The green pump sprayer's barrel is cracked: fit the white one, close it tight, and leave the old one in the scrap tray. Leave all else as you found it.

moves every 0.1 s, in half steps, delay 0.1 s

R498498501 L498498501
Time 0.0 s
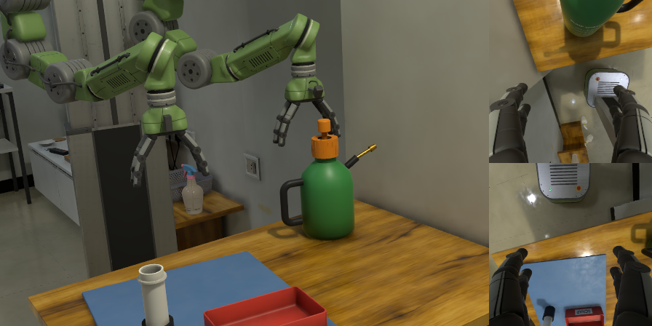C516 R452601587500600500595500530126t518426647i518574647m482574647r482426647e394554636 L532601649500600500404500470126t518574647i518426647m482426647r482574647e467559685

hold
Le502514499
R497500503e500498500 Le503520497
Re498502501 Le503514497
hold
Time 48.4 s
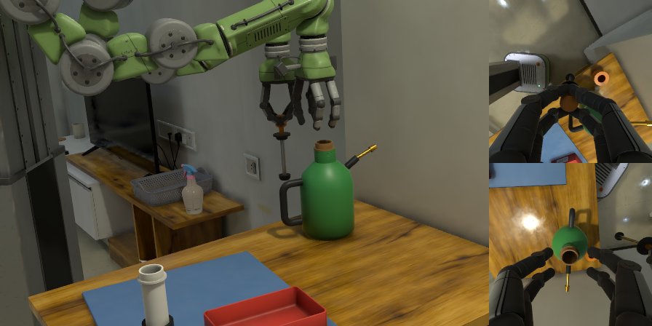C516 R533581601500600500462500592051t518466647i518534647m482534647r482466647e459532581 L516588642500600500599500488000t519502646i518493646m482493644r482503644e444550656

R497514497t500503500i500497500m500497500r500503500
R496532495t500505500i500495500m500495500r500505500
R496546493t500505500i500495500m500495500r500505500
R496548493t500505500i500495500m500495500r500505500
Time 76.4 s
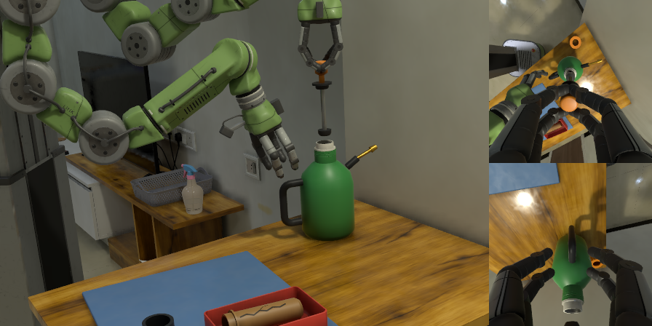C516 R512602594533594510470500595053t518466646i518534646m482534647r482466646e422575571 L537552602500600500599500488000t519502645i518493646m482493644r482503644e472514634

hold
R499502502
R504518505500502500500t500505500i500495500m500495500r500505500 L497508503
R511536509 L497518503501500498500
R513544509500502500500t500505500i500495500m500495500 L497524503
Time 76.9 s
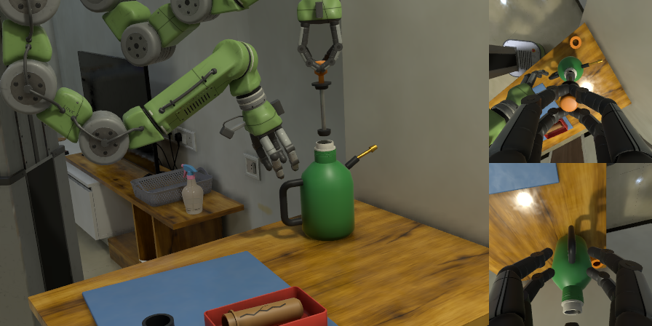C516 R512604594533594510471500596051t518467647i518534646m482533647r482466646e423575571 L537552602500600500599500488000t519502645i518493646m482493644r482503644e472515635

R512540507t500505500i500495500m500495500r500505500 L496522501
R510536505t500505500i500495500m500495500r500505500 L496526501
R509530503t500505500i500495500m500495500 L496532501
R504518501t500505500i500495500m500495500r500505500 L498548501
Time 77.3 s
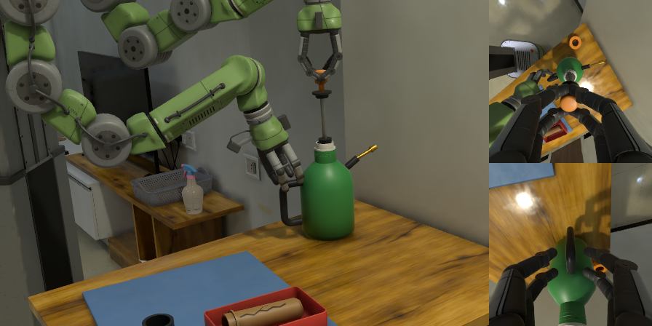C516 R515612596532594510472500596038t518473647i518527646m482527647r482472646e423577571 L537558602501600501599499488000t519502645i518493646m482493644r482503644e471520635

R500504500t500505500i500495500m500495500r500504500 L498564501
R498498501t500505500i500495500m500495500r500504500 L496576501
Rt500505500i500495500m500495500r500504500 L496574501
Rt500505500i500495500m500495500r500504500 L498564501
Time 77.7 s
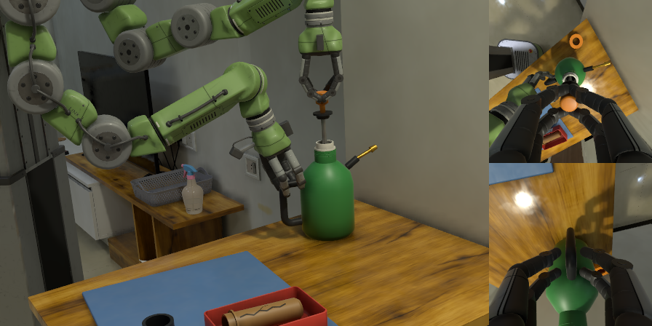C516 R516615596532594510472500596026t518480646i518522646m482521647r482477646e423577571 L537570602501600501599499488000t519502645i518493646m482493644r482503644e470529635

Rt500505500i500495500m500495500r500504500 L498552501t499479487i500530481m500526484r500474483
Rt500505500i500495500m500495500r500504500 L498538501t499478486i500532479m500528483r500473482
Rt500505500i500495500m500495500r500504500 L496528501t499477485i500533477m500529481r500471480
Rt501500500i500498500m500500499r500504500 L496512501
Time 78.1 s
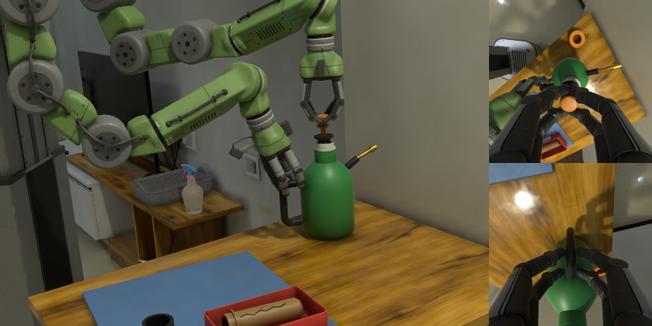C516 R516615596533594510472500596015t518485647i518516647m482516647r482482646e423577571 L537582602501600501599500488000t519503646i518493646m482493644r482503644e470537635

Ri500501500r500504501 L496504501i500533478m500529482
Rm500500499r500504500
Rt500502499i500498499r500501500
Rt500511496i500484494m500486495r500513494
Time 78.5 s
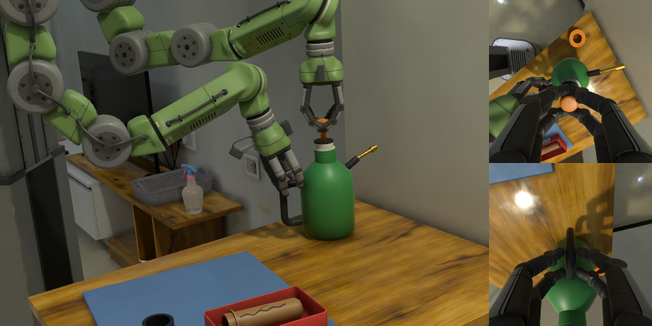C516 R516615596533594510472500596016t519485647i518517647m482517646r482485647e423577571 L537584602501600501599499488000t519502646i518493646m482493644r482503644e469539636

Rt500520491i500471486m500473487r500526486
R496498501t500526486i500463479m500465480r500535479
Ri500465479
Rm500467481r500533480
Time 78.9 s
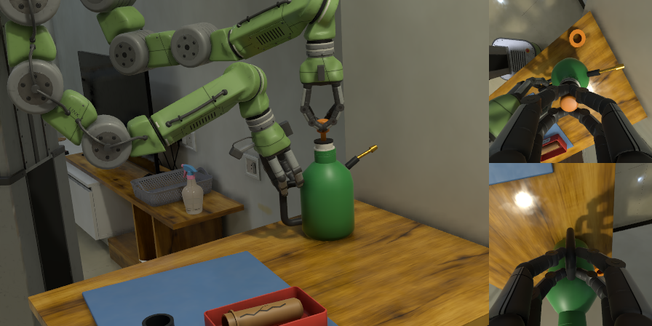C516 R516615596532594510472500596010t519488646i518514646m482514645r482487646e423577571 L537584602501600501599499488000t519502646i518493646m482493644r482503644e469539636

Rt499524487
hold
hold
Lt500482489i500528483m500524486r500477485
Lt500507500i500502497m500499499r500503499
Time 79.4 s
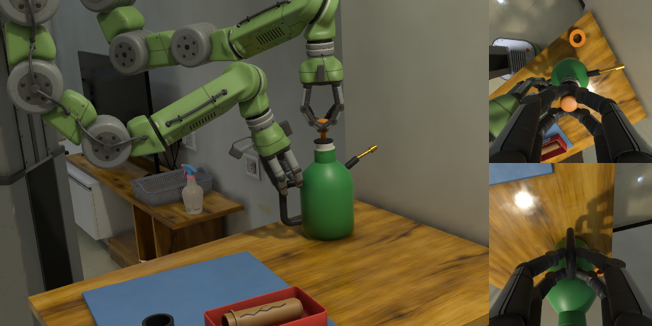C516 R516615596532594510472500596010t519488646i518514646m482514645r482487646e423577571 L537584602501600501599499488000t519502646i518493646m482493644r482503644e469539636

Lt500535503i500468502m500468504r500534504
Lt499541502i500458501m500458503r500542503
Lt499534501i500453500m500458501r500548501
Lt500521498i500475499m500477499r500527499
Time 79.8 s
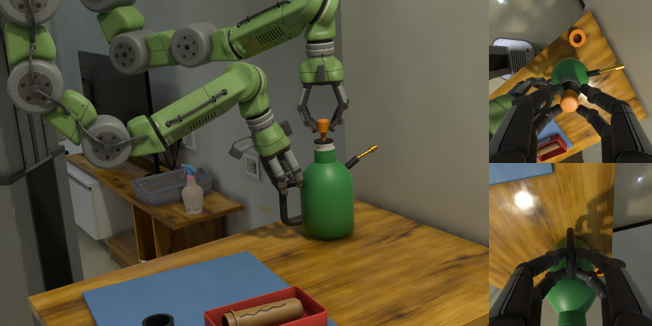C516 R516615596532594510472500596010t519488646i518514646m482514645r482487646e423577571 L537584602501600501599499488042t519530649i518472648m482471648r482526648e469539636

Li500491499m500491499r500511499
L498500501
hold
Li500501500
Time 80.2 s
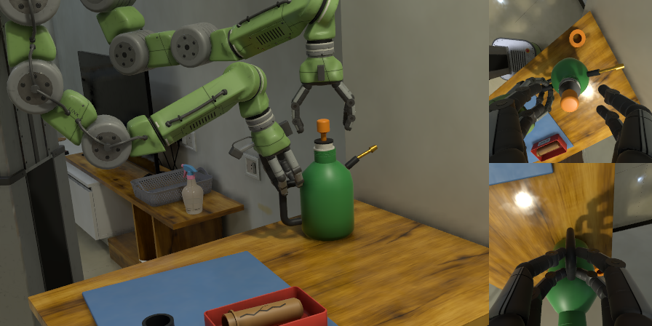C516 R516615596532594510472500596010t519488646i518514646m482514645r482487646e423577571 L537584602501600501599499488086t519550647i518448647m482449647r482552647e469539636

hold
hold
L496486501
L496466501
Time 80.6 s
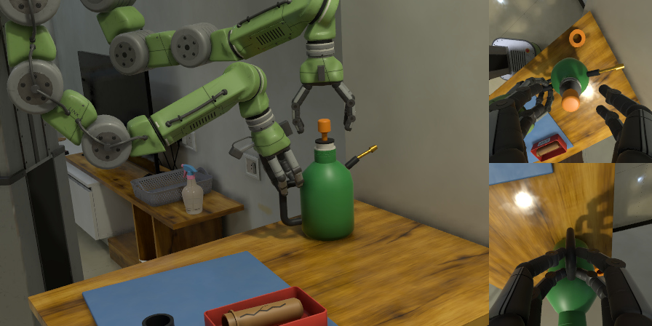C516 R516615596532594510472500596010t519488646i518514646m482514645r482487646e423577571 L537584602501600501599499488086t519551647i518449647m482449647r482552647e469539636

L502446514498500501500
L509438537
L517452564
Re502502499 L523482585e511480538
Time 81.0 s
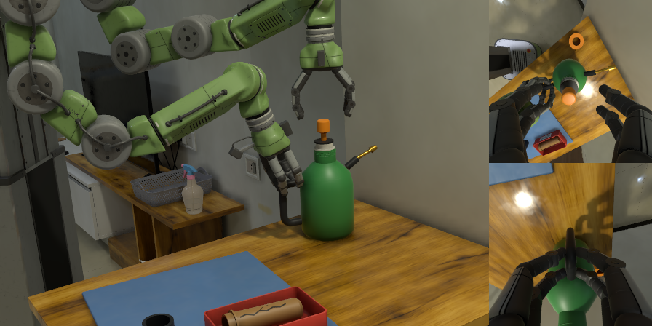C516 R516615596532594510472500596010t519488646i518514646m482514645r482487646e423577571 L538575605501600500599499488086t519551647i518449647m482449647r482551647e470533637

L525518593
L523548585
L517572566
L512588547
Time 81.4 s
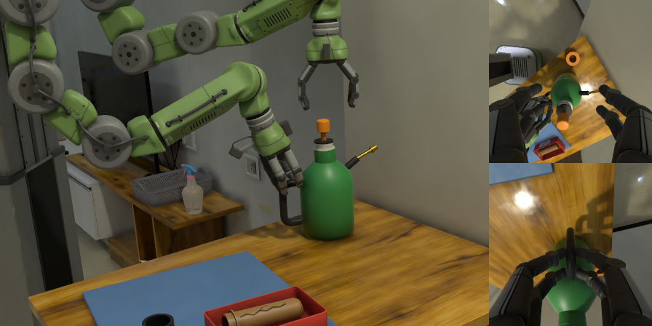C516 R516615596532594510472500596010t519488646i518514646m482514645r482487646e423577571 L543577623500600500599500488086t519551647i518449647m482449647r482551647e471534645

L508598533
L506602525
L504602520
R498498501 L502602514
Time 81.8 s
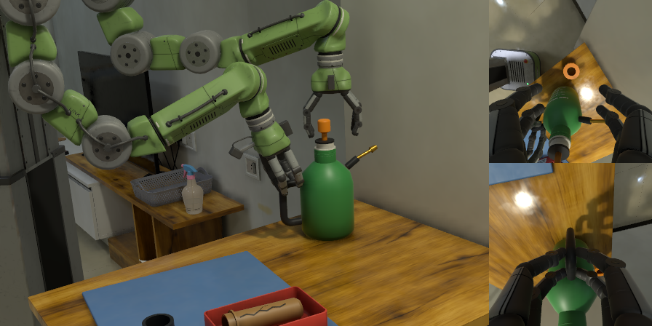C516 R516615596532594510472500596010t519488646i518514646m482514645r482487646e423577571 L546597631500600500599500488086t519551647i518449647m482449647r482551647e471546649

L499602511
L497598505
Rr500532481 L498582501
L499558498
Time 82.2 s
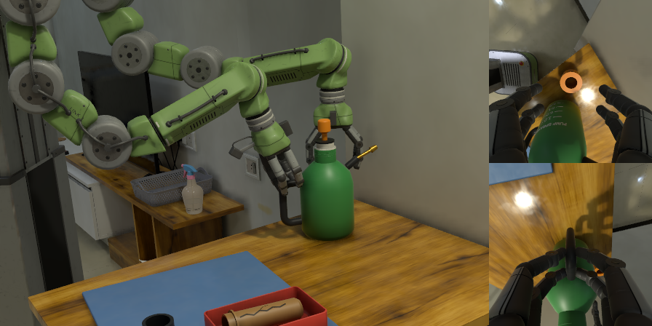C516 R516615596532594510472500596010t519488646i518514646m482514645r482487646e423577571 L546618634500600500599500488086t519551647i518449647m482449647r482551647e471555650

L498534499
hold
L498500499
hold
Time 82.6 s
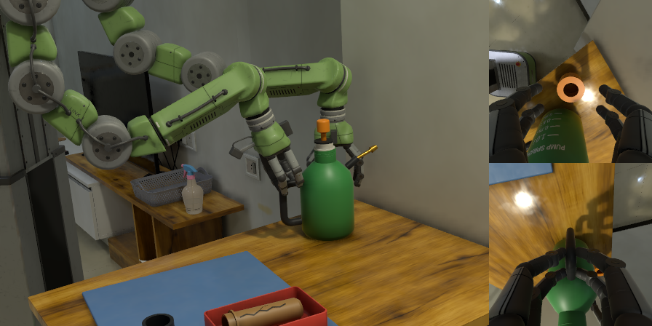C516 R516615596532594510472500596010t519488646i518514646m482514645r482487646e423577571 L546627633500600500599500488086t519551647i518449647m482449647r482551647e471557650

hold
hold
hold
L499498498
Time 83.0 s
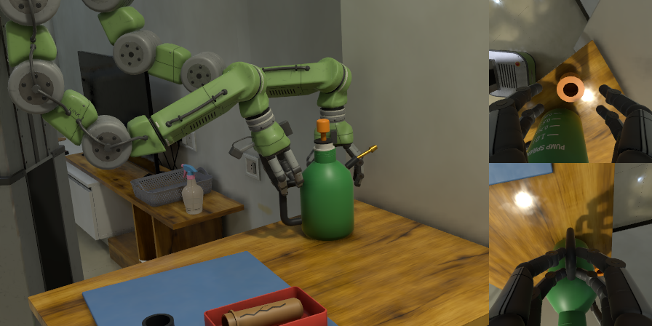C516 R516615596532594510472500596010t519488646i518514646m482514645r482487646e423577571 L546627633500600500599500488086t519551647i518449647m482449647r482551647e471557650

hold
hold
hold
L498518501t500495500i500505500m500504500r500496500
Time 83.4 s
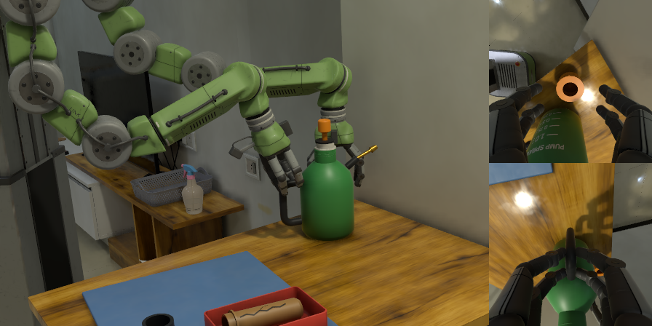C516 R516615596532594510472500596010t519488646i518514646m482514645r482487646e423577571 L547627633500600500599500488086t519551647i518449647m482449647r482551647e471557650

L498538501
L498552499i500505500m500504500r500496500
L499554498i500505500m500504500r500496500
L498548499500500500500t500499500i500505500m500504500r500496500
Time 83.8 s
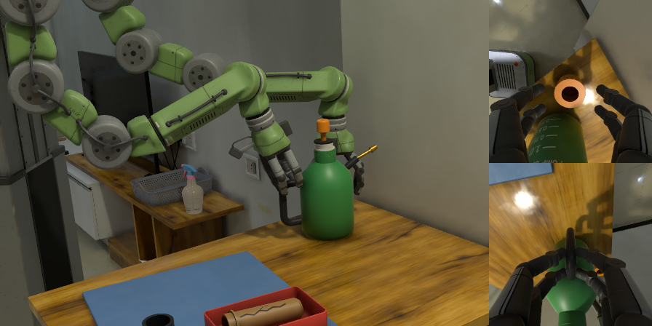C516 R516615596532594510472500596010t519488646i518514646m482514645r482487646e423577571 L547633633500600500599500488077t519547647i518453647m482452647r482548647e472558650

L498536501t500499500i500505500m500504500r500496500
L498520501t500498500i500505500m500505500r500496500
Lt500496500i500505500m500505500r500495500
Li500505500m500505500r500495500
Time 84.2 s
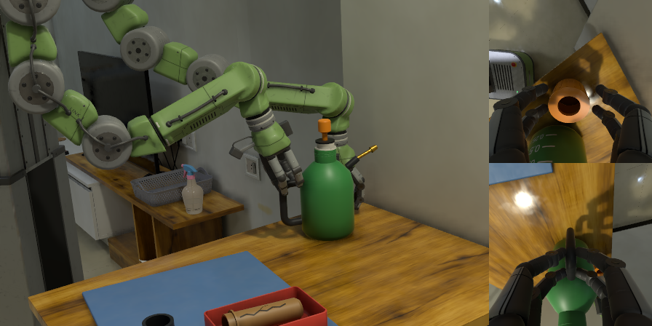C516 R516615596532594510472500596010t519488646i518514646m482514645r482487646e423577571 L547641633500600500599500488071t519545647i518458647m482457647r482544647e474559649

Lt500495500i500505500m500505500r500495500
Lt500495500i500505500m500505500r500495500
Lt500495500i500505500m500505500r500495500
Lt500495500i500505500m500505500r500495500
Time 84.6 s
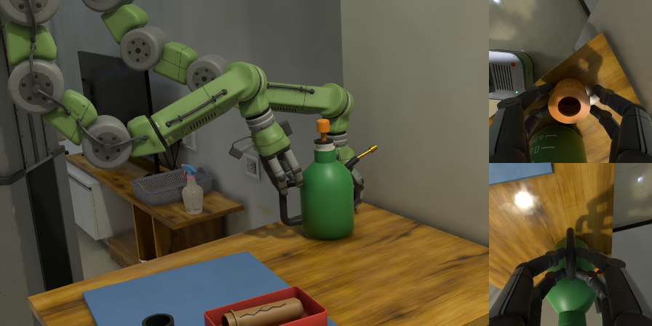C516 R516615596532594510472500596010t519488646i518514646m482514645r482487646e423577571 L547642633500600500599500488060t519540647i518464647m482462647r482538647e474559649

Rt500524486i499465479m499467481r499532482 Lt500495500i500505500m500505500r500495500
Lt500495500i500505500m500505500r500495500
Lt500495500i500505500m500506500r500494500
Lt500495500i500505500m500506500r500494500
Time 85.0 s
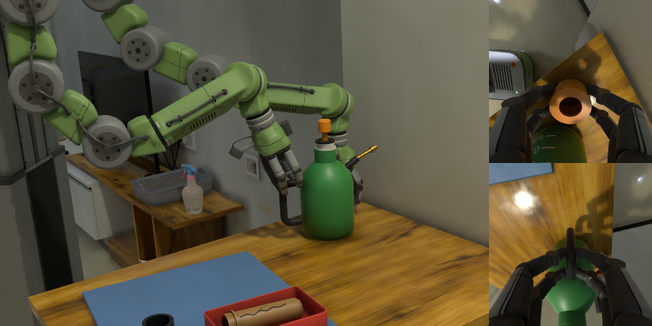C516 R516615596532594510472500596010t519488646i518514646m482514645r482487646e423577571 L547642633500600500599500488048t519534647i518469647m482468647r482533647e474559649

Lt500495500i500501500m500506500r500499500
Lt500499499i500502499m500502499r500498499
L496494501t500490497i500516495m500516495r500483495
L496474501t500480494i500530489m500530489r500469489
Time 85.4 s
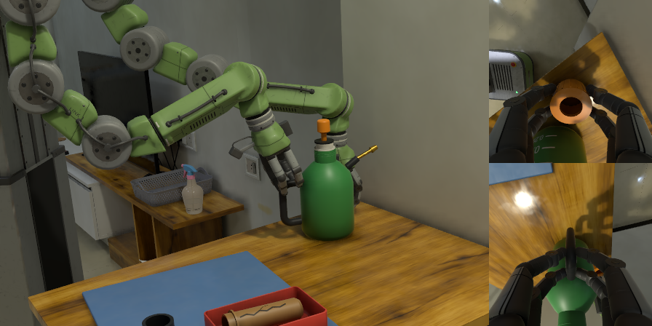C516 R516615596532594510472500596010t519488646i518514646m482514645r482487646e423577571 L547641633500600500599500488044t519530647i518471647m482471647r482532647e474559649

L498448501t500473490i500538483m500538483r500460483
L498420499i500537484
L496400499500496500500r500462484
L498388499500484500500
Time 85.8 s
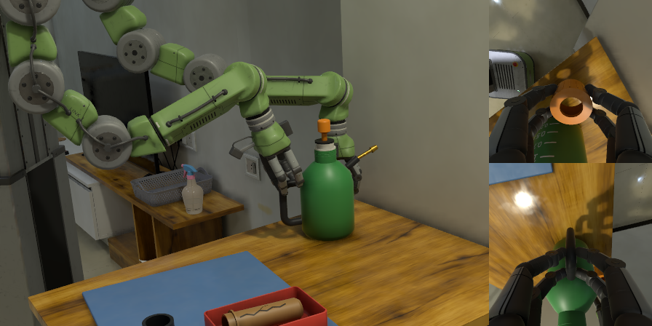C516 R516615596532594510472500596010t519488646i518514646m482514645r482487646e423577571 L547632633500600500599500488038t520528646i518473646m482473646r482529646e472558650

L498386499501468502500
L497386497501452502500
L496388495501440502500
L495404491501424502500
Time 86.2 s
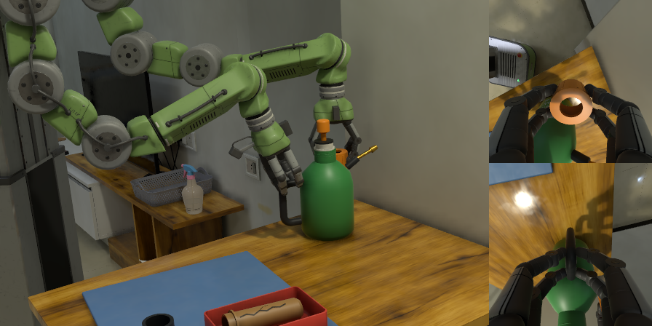C516 R516615596532594510472500596010t519488646i518514646m482514645r482487646e423577571 L547610633501600500600499508038t520528646i518473646m482473646r482529646e471551650

L494422487499408502500
L494438485498398501500
L493446483500394500500
L492450481501392502500e505458490
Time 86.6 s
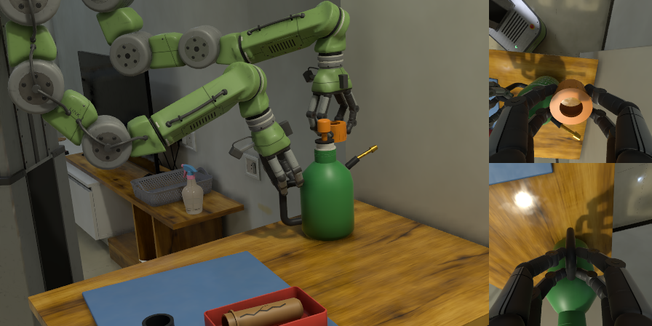C516 R516615596532594510472500596010t519488646i518514646m482514645r482487646e423577571 L546593631501600500577500564038t520528646i518473646m482473646r482529646e471540649

L492452479501392502500e505468490
Re502496499 L490454480500390500500e503474491
Re502502499 L489454478500390500500e503474489
L489458476498390501500e507482488
